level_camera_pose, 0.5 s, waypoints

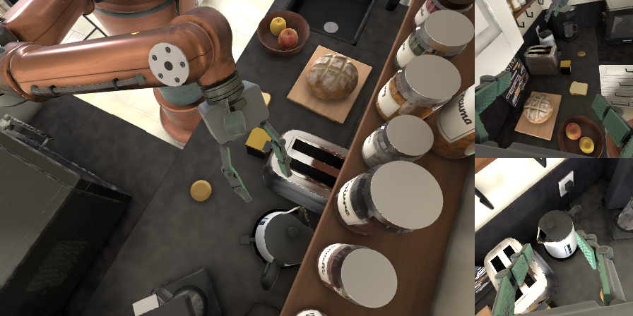R 24 473 110, 34 74 -57, -86 0 -52, 80. L 180 365 791, -15 48 -87, -84 41 37, 138. Camera 838, -6 95 31, 100 6 0
R506618277534574443414500448080 L545591448485548413416541537138

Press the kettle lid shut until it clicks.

done
